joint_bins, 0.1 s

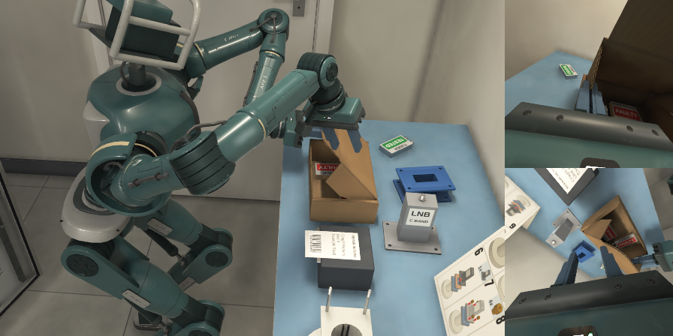R joints 138 34 -111 94 -65 77 -8, 496 -122 243, 37 14 -92, -85 46 -27, 42. L joints 107 29 -122 135 9 -101 122, 483 108 104, 99 5 -14, 5 -100 5, 2. Torso joints 243. Base. Camera 359 -1038 935, -5 76 -64, 100 7 1

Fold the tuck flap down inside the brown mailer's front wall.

123 109 133 109 134 139 113 98 128 128 128 128 128 128 128 7 128 128 128 128
